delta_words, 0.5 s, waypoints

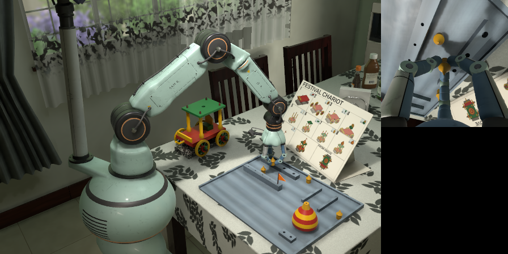R 275 893 1350, -1 100 -1, 80 1 59, 14, tips 0 -14 147, 12 7 147, -14 8 146. Base. Camera 961, -3 47 88, 100 6 0

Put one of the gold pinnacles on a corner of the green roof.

R left 101 up 107 away 142 tipnear 1 ccw 2 close 13t500504498i493496497m506496497
